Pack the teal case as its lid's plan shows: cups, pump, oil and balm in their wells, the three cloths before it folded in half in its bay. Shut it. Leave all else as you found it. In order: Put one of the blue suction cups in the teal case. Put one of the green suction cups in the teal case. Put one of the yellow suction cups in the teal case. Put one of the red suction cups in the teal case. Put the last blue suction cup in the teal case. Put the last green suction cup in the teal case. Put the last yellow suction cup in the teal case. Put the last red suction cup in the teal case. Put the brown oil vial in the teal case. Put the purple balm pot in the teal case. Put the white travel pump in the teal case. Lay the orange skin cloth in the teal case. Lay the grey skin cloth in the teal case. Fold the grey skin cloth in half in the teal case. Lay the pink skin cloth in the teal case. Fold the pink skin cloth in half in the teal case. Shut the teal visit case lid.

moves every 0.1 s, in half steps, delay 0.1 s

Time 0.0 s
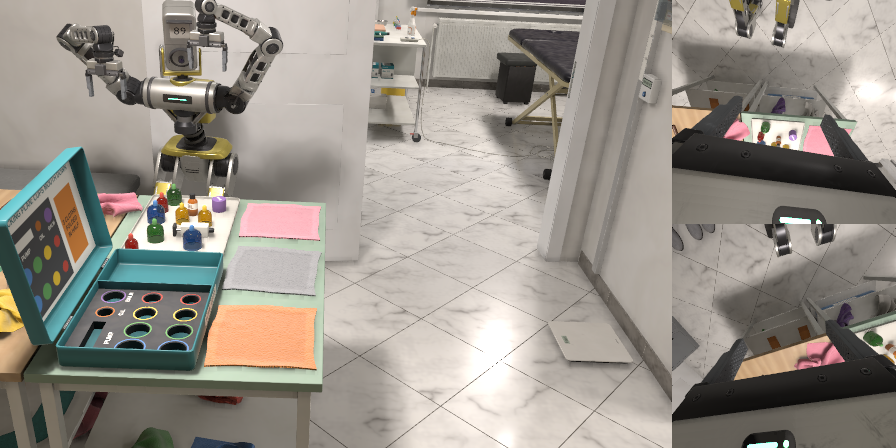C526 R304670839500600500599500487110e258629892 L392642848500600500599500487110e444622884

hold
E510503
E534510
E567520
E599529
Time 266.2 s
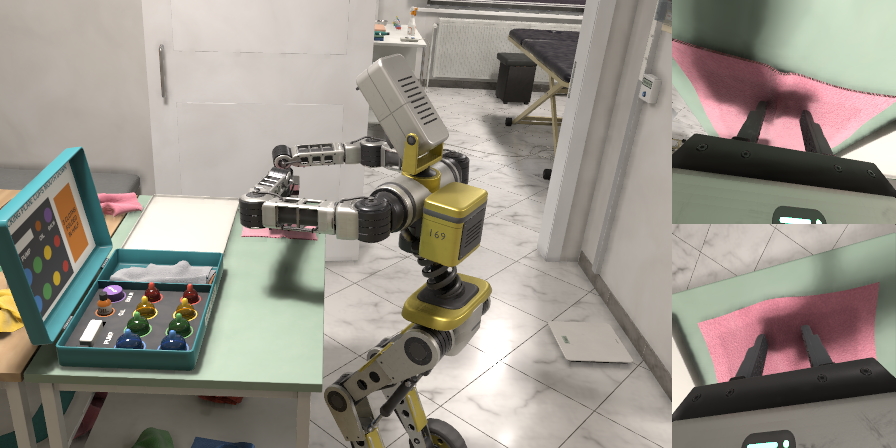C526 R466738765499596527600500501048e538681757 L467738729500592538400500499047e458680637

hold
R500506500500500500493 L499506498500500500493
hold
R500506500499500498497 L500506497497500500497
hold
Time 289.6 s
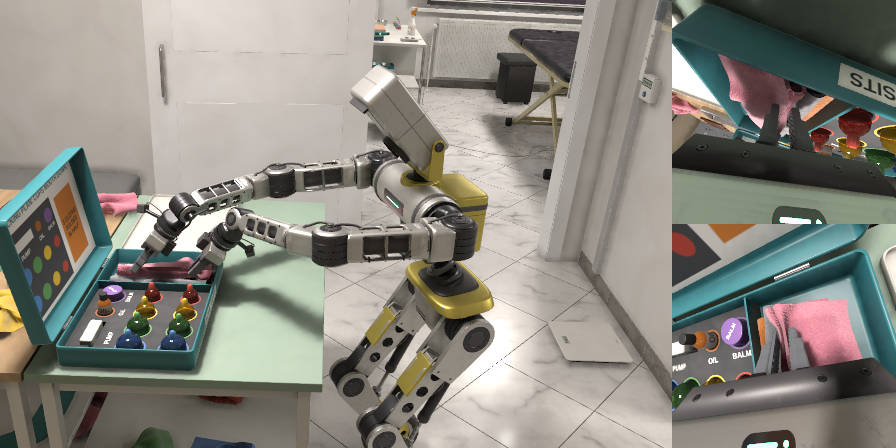C526 R378726633440578484499520598014e469680685 L416726634439578513501517401015e505675582

R501500492 L501500492
R501496490 L499496491
R500490487 L500490489
R500484487 L501484485
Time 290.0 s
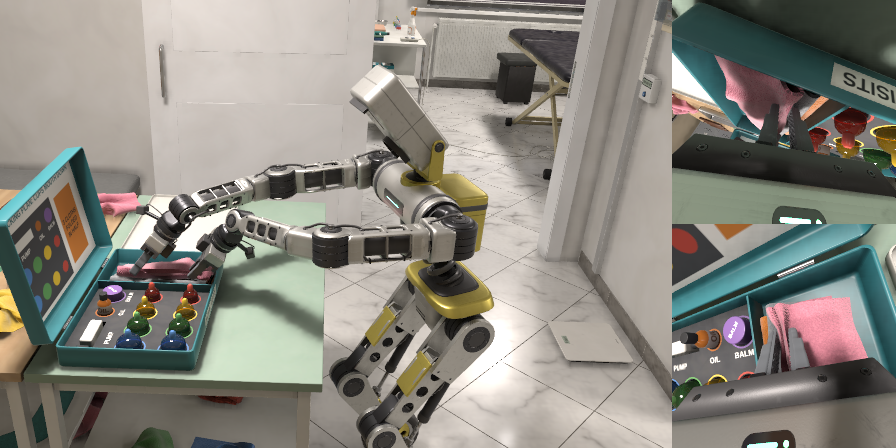C526 R378726631440578484500520598014e470680682 L416726632439578513501517401015e506675580

R501470485 L502470484
R502454484 L501456485
R509438493 L509438493
R520426503 L520426503
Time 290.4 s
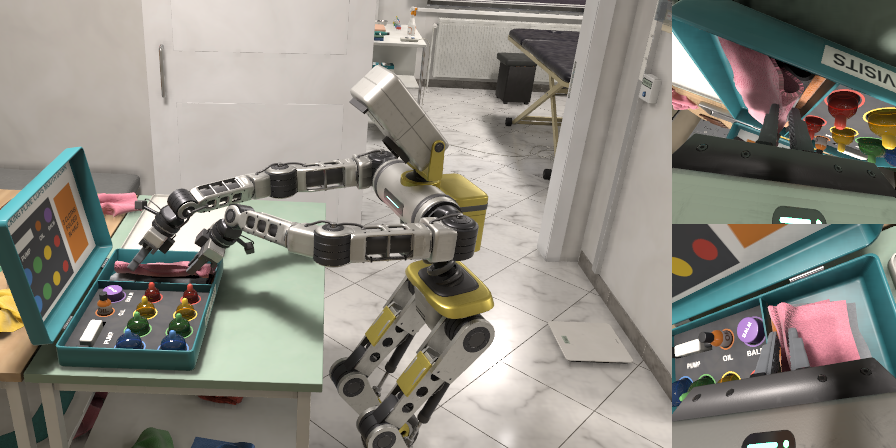C526 R378720629440578484500520598014e470677679 L416720629438578513501517401015e507672578

R527420514 L528420512
R531424515 L529426515
R519450511 L519450511
R505478504 L507478505
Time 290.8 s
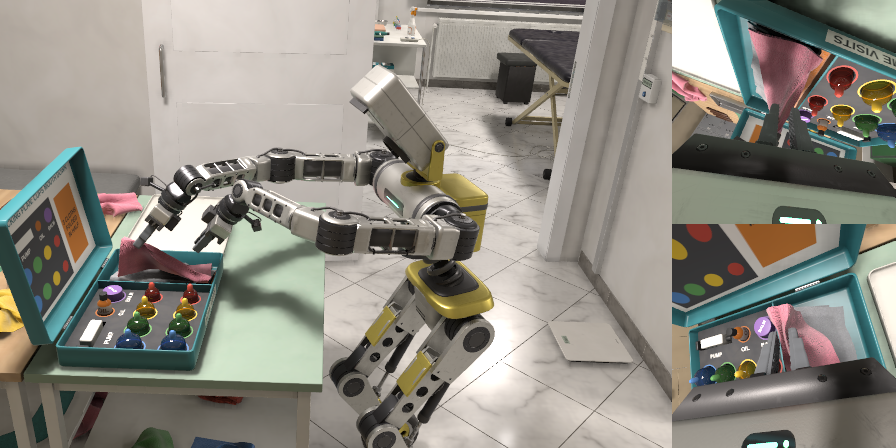C526 R384702631439578484500520598014e468668691 L422702631438578513501517401015e508661575

R498496499 L500494500
R501498498
hold
hold
